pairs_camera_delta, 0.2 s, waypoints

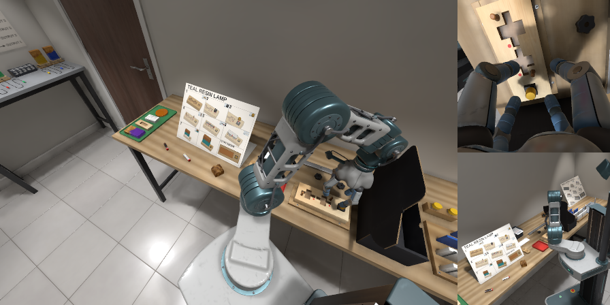R 415 148 670, -2 68 74, 100 -1 3, 63, tips 0 -42 164, 47 0 165, 0 40 163, -45 0 164. Base. Camera 698, 0 -67 -74

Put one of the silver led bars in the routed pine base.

position x=+0 y=+0 z=+0 grip=+97 thumb thumb_x=+0 thumb_y=-49 thumb_z=-5 index index_x=+71 index_y=+0 index_z=-21 middle middle_x=+0 middle_y=+53 middle_z=-5 ring ring_x=-72 ring_y=+0 ring_z=-21 | base forward=+0 left=+0 turn_left=+0.0
